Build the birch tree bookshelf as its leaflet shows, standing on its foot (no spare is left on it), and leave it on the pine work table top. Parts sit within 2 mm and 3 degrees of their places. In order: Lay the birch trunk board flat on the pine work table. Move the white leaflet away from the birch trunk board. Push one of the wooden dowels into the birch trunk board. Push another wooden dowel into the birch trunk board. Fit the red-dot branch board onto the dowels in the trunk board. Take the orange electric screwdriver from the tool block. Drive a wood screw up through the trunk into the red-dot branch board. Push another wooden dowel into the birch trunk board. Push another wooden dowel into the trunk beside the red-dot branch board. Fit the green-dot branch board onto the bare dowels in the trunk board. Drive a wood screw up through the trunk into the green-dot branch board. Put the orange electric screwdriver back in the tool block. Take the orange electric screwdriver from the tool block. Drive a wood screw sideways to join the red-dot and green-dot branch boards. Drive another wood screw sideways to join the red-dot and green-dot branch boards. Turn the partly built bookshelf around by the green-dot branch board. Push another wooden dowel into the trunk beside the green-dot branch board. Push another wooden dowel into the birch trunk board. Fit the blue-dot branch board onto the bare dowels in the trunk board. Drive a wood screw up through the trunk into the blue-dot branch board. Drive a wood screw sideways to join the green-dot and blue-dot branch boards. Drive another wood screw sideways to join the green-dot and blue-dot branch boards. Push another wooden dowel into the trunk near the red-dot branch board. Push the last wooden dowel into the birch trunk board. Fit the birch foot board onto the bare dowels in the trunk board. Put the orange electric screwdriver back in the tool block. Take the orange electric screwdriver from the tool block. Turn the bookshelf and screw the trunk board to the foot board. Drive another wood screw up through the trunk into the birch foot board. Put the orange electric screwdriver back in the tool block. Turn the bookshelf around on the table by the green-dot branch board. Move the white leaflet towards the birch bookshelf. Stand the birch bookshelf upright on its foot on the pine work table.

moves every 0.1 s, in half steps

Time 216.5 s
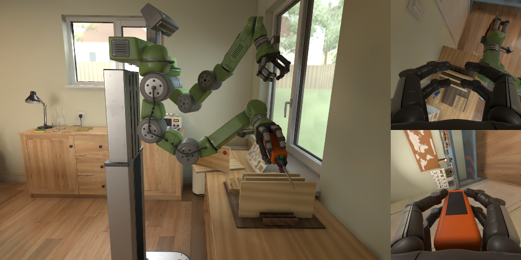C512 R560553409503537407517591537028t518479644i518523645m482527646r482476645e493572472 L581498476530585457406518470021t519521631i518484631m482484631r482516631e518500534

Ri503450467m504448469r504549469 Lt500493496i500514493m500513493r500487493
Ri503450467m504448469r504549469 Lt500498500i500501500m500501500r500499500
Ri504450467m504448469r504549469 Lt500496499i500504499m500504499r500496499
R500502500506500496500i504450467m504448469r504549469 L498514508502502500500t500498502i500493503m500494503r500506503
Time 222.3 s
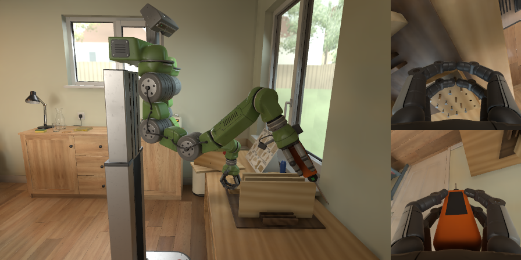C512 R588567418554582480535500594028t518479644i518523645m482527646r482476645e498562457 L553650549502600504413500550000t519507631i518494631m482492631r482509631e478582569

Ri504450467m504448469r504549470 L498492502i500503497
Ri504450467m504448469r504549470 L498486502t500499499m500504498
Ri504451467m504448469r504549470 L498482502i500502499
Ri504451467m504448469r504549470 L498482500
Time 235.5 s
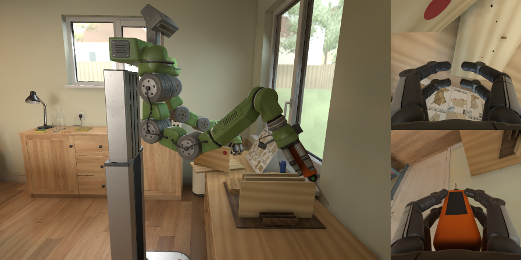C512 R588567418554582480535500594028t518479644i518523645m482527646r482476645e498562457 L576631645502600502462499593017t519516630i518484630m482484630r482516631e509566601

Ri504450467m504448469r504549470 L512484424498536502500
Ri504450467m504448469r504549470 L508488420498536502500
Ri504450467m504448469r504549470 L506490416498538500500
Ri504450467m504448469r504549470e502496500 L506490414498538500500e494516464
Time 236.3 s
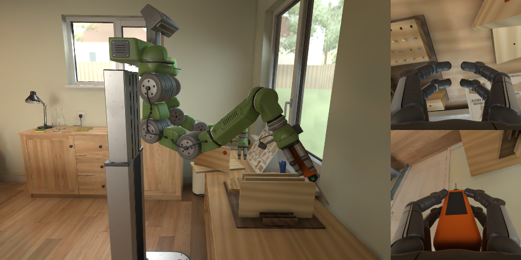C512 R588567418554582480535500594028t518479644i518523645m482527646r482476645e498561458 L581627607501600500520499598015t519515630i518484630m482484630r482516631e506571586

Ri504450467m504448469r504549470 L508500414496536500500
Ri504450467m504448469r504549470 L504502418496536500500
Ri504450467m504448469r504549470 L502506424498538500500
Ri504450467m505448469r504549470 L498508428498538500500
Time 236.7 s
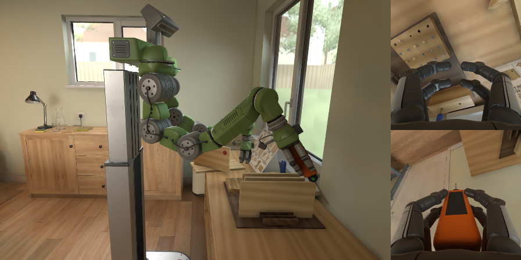C512 R588567418554582480535500594028t518479644i518523645m482527646r482476645e498561458 L583627590501600499546501589015t519515630i518484630m482484630r482516631e506572580

Ri504450467m505448469r504549470 L492512432498538500500
Ri504450467m505448469r504549470 L486514438498538498500
Ri504450467m505448469r504549470 L476518446498536498500
Ri504450467m505448469r504549470 L468520454498536500500
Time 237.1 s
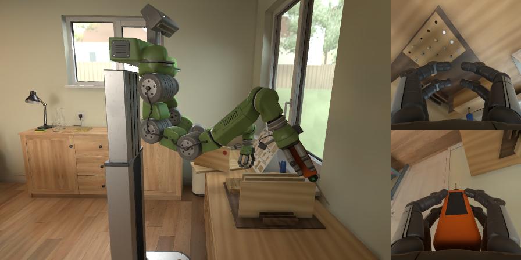C512 R588567418554582480535500594028t518479644i518523645m482527646r482476645e498561458 L580631576501600498568501573015t519515630i518484630m482484630r482516631e502575575

Ri504450467m505448469r504549470 L458526460498538500500
Ri504450467m505448469r504549470 L450530464498538498500
Ri504450467m505448469r504549470 L438534472498538498500
Ri504450467m505448469r504549470 L428536478498538500500
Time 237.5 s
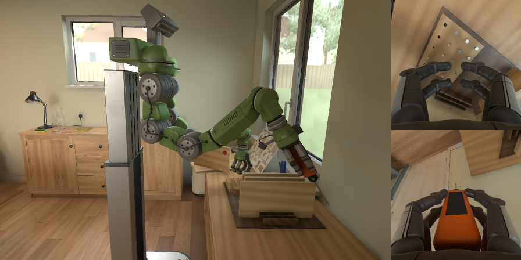C512 R588567418554582480535500594028t518479644i518523645m482527646r482476645e498561457 L570637568501600497586501551015t519515630i518484630m482484630r482516631e492580573

Ri504450467m505448469r504549470 L426536482498534500500
Ri504450467m505448469r504549470 L428534484498532500500
Ri504450467m505448469r504549470 L440528490498526500500
Ri504450467m505448469r504549470 L458518494498518500500
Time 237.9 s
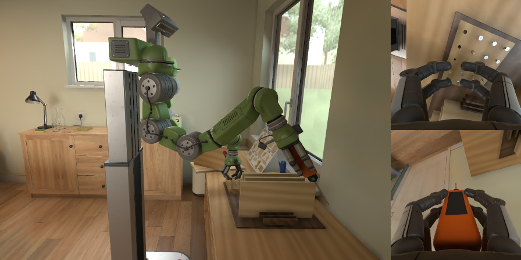C512 R587567418554582480535500594028t518479644i518523645m482527646r482476645e498561457 L557643565501600496595501532015t519515630i518484630m482484630r482516631e479584572

Ri504450467m505448469r505549470 L478510498
Ri504450467m505448469r505549470
Ri504450466m505448469r505549470 L498500502
Ri504450466m505448469r505549470
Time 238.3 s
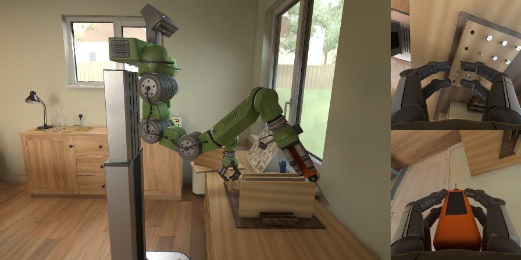C512 R588567418554582480535500594028t518479644i518523645m482527646r482476645e498561457 L553645564500600495596501526015t519515630i518484630m482484630r482516631e476585572

Ri504450467m505448469r505549470
Ri504451467m505448469r505549470 L498502502
Ri504451467m505448469r505549470 L500508504
Ri504450467m505448469r505549470 L500514504502500498500
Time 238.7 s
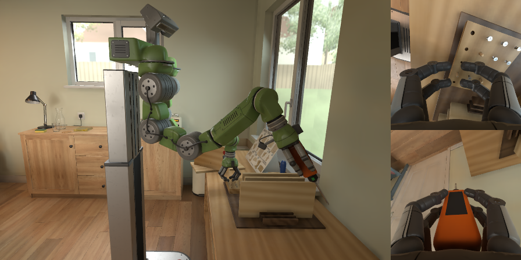C512 R588567418554582480535500594028t518479644i518523645m482527646r482476645e498561457 L554646564500600495596501526015t519515630i518484630m482484630r482516631e476585572

Ri504450467m505448469r505549470 L500516504
Ri504450466m505448469r505549470 L498514502
Ri504450466m505448469r505549470 L500512502
Ri504450466m505448469r505549470 L498508502
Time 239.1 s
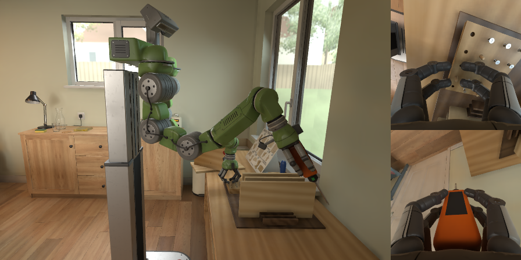C512 R588567418554582480535500594028t518479644i518523645m482527646r482476645e498561457 L554649565501600496596500526015t519515630i518484630m482484630r482516631e476585572

Ri504451467m505448469r505549470 L498506502
Ri504451467m505448469r505549470
Ri504450467m505448469r505549470
Ri504450466m505448469r505549470 Lt500499500i500501500m500501500r500498500
Ri504450466m505448469r505549470 Lt500496500i500505500m500505500r500495500
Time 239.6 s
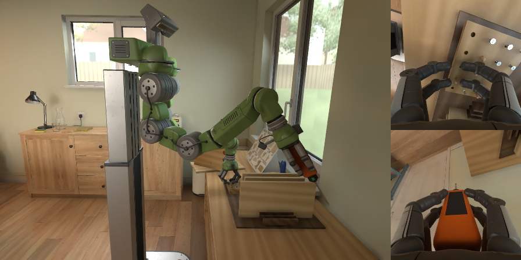C512 R588567418554582480535500594028t518479644i518523645m482527646r482476645e498561457 L554650565501600496596500527015t519515630i518485630m482485630r482516631e476586572

Ri504450466m505448469r505549470
Ri504451466m505448469r505549470 Lt500496500i500505500m500505500r500495500
Ri504451466m505448469r505549470 Lt500497500i500505500m500505500r500495500
Ri504451467m505448469r505549470 Lt500497500i500505500m500505500r500495500
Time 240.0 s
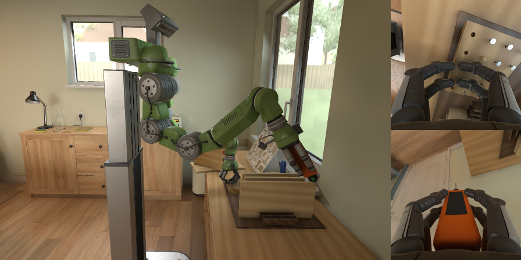C512 R588567418554582480535500594028t518479644i518523645m482527646r482476645e498561457 L554650565501600496596500526004t519510630i518491631m482491631r482509631e476586572

Ri504450467m505448469r505549470 Lt500497500i500505500m500505500r500495500
Ri504450467m505448469r505549470 Lt500496500i500504500m500499500r500500499
Ri504450466m505448469r505549470 Lt500496500i500503500m500499499r500500499
Ri504450466m505448469r505549470 L498496500t499500500i500501500m500502499r500498499
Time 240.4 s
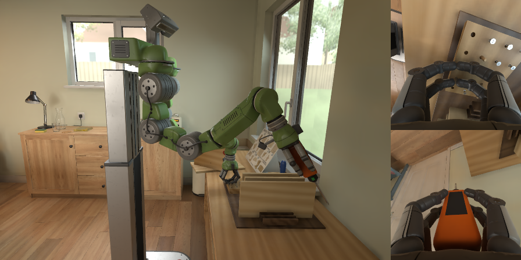C512 R588567418554582480535500594028t518479644i518523645m482527646r482476645e498561457 L554650565501600496596500527000t519507631i518494631m482491631r482509631e476586572

Ri504450466m505448469r505549470 L498492500t499500499i500503498m500505498r500495498
Ri504451466m505448469r505549470 L498486500t500499498i500504497m500506498r500495498
Ri504451466m505448469r505549470 L498482502i500505497r500494497
Ri504451466m505448469r505549470 L498482502i500503498m500505498r500495498
